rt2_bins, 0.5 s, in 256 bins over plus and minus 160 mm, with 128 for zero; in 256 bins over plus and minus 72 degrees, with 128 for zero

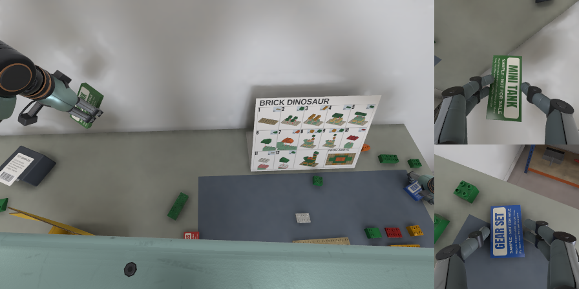R 403 -754 23, 26 -43 -87, -86 -52 0, 58, tips 0 -38 145, 12 37 147, -12 38 147. L 466 357 379, 43 10 -90, 49 81 32, 47, tips 0 32 145, 12 -30 146, -12 -35 147. Base. Head 2 60. Camera 119 2 802, 50 2 -87, 3 -100 0

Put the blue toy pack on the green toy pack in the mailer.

0 128 128 128 128 128 128 155 128 128 128 128 123 128 128 128 128 128 128 128 128 128 128 189 128 128 128 128 128 128 128 128 128 128 128 128 128 128
